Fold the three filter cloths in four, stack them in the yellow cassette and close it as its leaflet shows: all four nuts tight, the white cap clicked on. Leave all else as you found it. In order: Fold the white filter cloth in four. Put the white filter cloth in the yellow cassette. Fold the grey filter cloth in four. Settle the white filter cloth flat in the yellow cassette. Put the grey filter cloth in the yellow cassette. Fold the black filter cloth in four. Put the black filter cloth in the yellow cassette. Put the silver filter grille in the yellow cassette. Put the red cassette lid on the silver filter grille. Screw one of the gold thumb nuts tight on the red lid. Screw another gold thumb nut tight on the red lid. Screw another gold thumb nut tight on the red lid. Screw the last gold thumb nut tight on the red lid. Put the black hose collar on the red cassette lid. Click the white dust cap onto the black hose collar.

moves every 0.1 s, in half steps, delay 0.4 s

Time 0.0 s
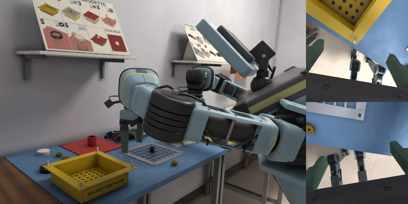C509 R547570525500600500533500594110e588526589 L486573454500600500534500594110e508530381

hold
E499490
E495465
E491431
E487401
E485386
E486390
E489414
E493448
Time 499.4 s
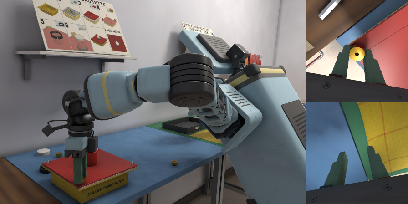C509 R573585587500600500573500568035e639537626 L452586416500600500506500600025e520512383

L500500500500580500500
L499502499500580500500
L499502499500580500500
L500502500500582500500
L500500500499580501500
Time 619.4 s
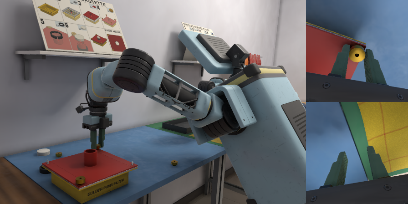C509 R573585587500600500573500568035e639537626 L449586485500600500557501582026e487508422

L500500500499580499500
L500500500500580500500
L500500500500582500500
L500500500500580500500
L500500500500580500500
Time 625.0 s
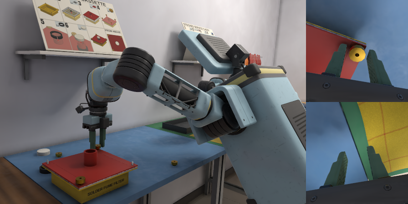C509 R573585587500600500573500568035e639537626 L449586485500600499556501583033e487508422

hold
L500500500500500500496
hold
hold
hold
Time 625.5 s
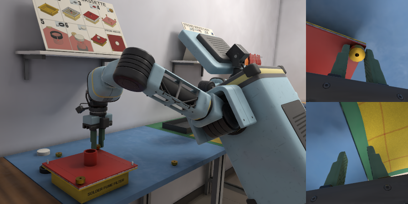C509 R573585587500600500573500568035e639537626 L449586485500600499556501583026e487508422

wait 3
L500500500500516500500
L500500500500548500500
L500500500500572500500
L500500500500580500500
L500500500500580500500
L500500500500580500500
L500500500500580500500
L500500500499580499500
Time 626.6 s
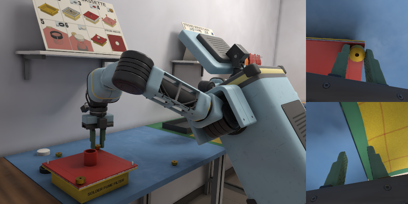C509 R573585587500600500573500568035e639537626 L449586485499600500587501550026e486511421

L500500500499580499500
L500500500500582500500
L500500500500582500500
L500500500500580500500
L500500500500580500500
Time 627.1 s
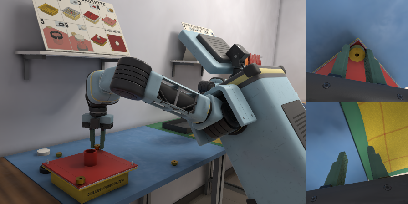C509 R573585587500600500573500568035e639537626 L449586485499600500598501478026e485514419

L500500500499582499500
L500500500499580499500
L500502500500580500500
L500502500500580500500
L500502500500580500500
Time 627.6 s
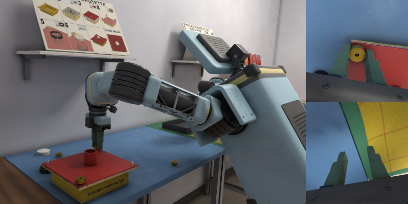C509 R573585587500600500573500568035e639537626 L449586485500600501556501417027e484517418

L500500500499580499500
L500500500499580499500
L500500500500582500500
L500500500500566500500
L500500500500534500500
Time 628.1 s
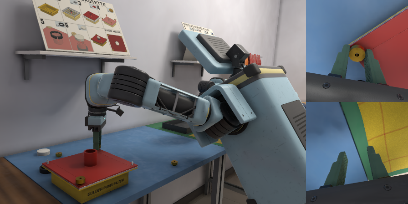C509 R573585587500600500573500568035e639537626 L449586485500600501486501401026e484519417

L500500500500510500500
hold
hold
L500500500500500500515
hold
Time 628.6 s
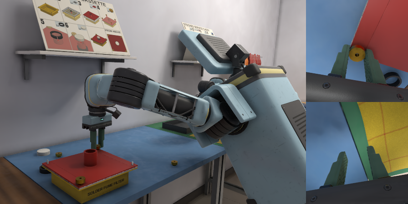C509 R573585587500600500573500568035e639537626 L449586485500600500444501417026e483520417

hold
hold
hold
hold
L500500500500482500500
L500500500500442500500
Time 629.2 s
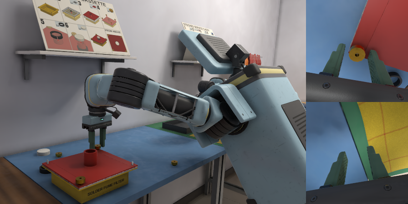C509 R573585587500600500573500568035e639537626 L449586485500600500444501417041e483520417

L500500500500412500500
L500500500500400500500
L501500501501400501500
L501500501501400501500
L500498500500398500500
L500500500500398500500
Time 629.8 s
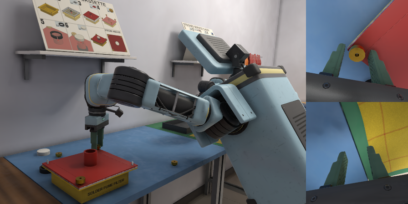C509 R573585587500600500573500568035e639537626 L449586485500600500496500400041e484519418

L500500500500400500500
L500500500500400500500
L500500500500400500500
L500500500500400500500
L500500500500398500500
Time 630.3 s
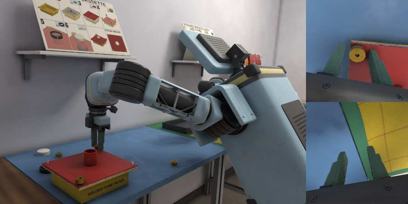C509 R573585587500600500573500568035e639537626 L449586485500600501578501437041e485515418

L499500499500398500500
L499500499501400501500
L501498499501400501500
L503500500500400500500
L500500500500424500500
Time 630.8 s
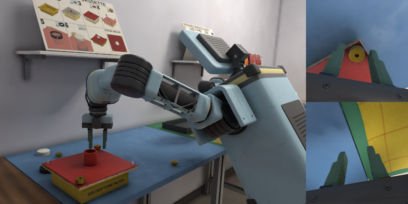C509 R573585587500600500573500568035e639537626 L449586485500600500597500526041e486511421

L499500501500466500500
L499500501500492500500
hold
hold
L500500500500500500496
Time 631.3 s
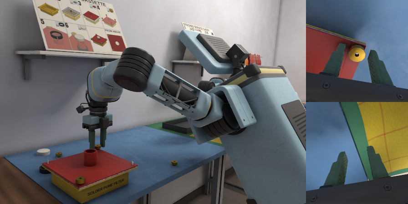C509 R573585587500600500573500568035e639537626 L449586485499600500557501582041e487508422

hold
L500500497500500500496
hold
L500500500500500500496
hold
L500500500500500500496
